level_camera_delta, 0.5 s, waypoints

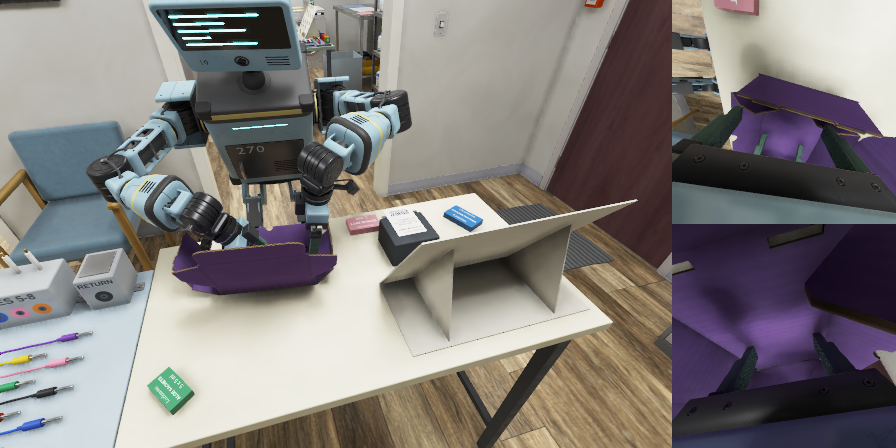R -186 599 601, 58 81 7, -13 0 99, 78. L -73 525 622, -17 98 13, 12 15 -98, 110. Base. Camera 618, -2 62 78, 100 2 0

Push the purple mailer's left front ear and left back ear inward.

R500514501499500502500 L501514490486501498493 B500500500
